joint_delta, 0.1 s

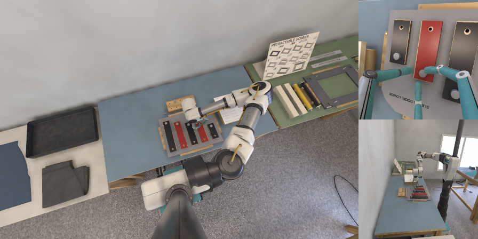R joints 87 54 -124 133 69 -86 18, 346 -288 58, -14 -32 -94, 37 86 -35, 30, tips 0 -21 199, 18 11 200, -19 11 200. Torso joints 498. Base. Camera 28 -28 1137, 34 -10 -93, -30 -95 0

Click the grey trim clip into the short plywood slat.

R494522511508488513483499i500500500m500500500 T501 B500500500
